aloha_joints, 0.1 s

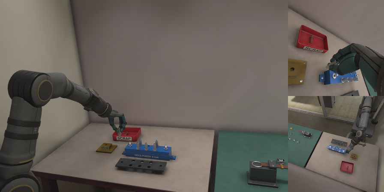R joints 25 16 33 106 -54 36 70, 552 -14 104, 6 -3 -100, 89 -45 7, 4, tips 13 31 104, 20 49 105, 5 47 105. Torso joints 458. Camera -260 -556 534, 86 43 -28, 42 -90 -8
[0.434, 0.271, 0.573, 1.845, -0.940, 0.627, 1.214, 0.05, 0.013, 0.031, 0.104, 0.020, 0.049, 0.105, 0.005, 0.047, 0.105, 0.458]

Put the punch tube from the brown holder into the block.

[0.556, 0.279, 0.542, 1.767, -0.825, 0.619, 1.028, 0.00, 0.014, 0.039, 0.101, 0.019, 0.045, 0.103, 0.005, 0.044, 0.104, 0.458]
